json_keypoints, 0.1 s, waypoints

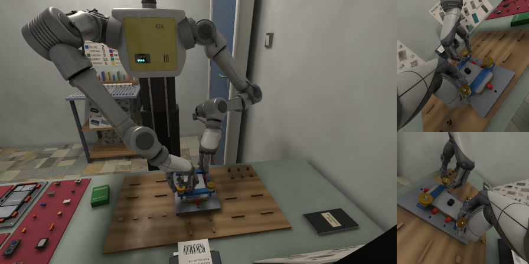R 573 86 74, 0 1 -100, -1 100 1, 26, tips 15 27 135, 26 68 135, 6 71 136, -11 44 70. L 466 188 79, -1 -1 -100, -93 36 0, 26, tips 15 -29 134, 26 -71 135, 7 -71 135, -11 -44 70. Base. Camera 1088 63 544, -88 14 -45, 15 99 1
{"right": {"points": [572.9, 85.4, 193.8, 573.3, 63.2, 73.7, 572.9, 109.1, 74.0], "thumb": [14.7, 27.3, 134.5], "index": [25.6, 67.7, 134.7], "middle": [6.4, 71.1, 135.5], "ring": [-10.7, 43.7, 69.6]}, "left": {"points": [466.4, 188.9, 198.5, 444.4, 196.1, 78.6, 487.1, 179.5, 78.5], "thumb": [15.0, -29.0, 134.4], "index": [25.5, -71.2, 135.2], "middle": [6.6, -70.8, 135.1], "ring": [-10.8, -43.7, 69.9]}, "base": [0.0, 0.0, 0.000]}

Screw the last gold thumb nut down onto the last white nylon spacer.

{"right": {"points": [575.5, 86.0, 196.6, 574.7, 65.2, 76.7, 575.4, 105.7, 76.5], "thumb": [14.9, 29.8, 134.2], "index": [25.8, 67.7, 135.0], "middle": [6.4, 66.1, 135.0], "ring": [-10.7, 43.8, 71.1]}, "left": {"points": [466.0, 187.3, 198.2, 446.3, 195.5, 78.3, 484.8, 179.6, 78.2], "thumb": [15.5, -33.6, 133.4], "index": [25.6, -69.6, 135.7], "middle": [7.1, -67.3, 135.6], "ring": [-10.8, -43.9, 71.8]}, "base": [0.7, -0.1, 0.001]}
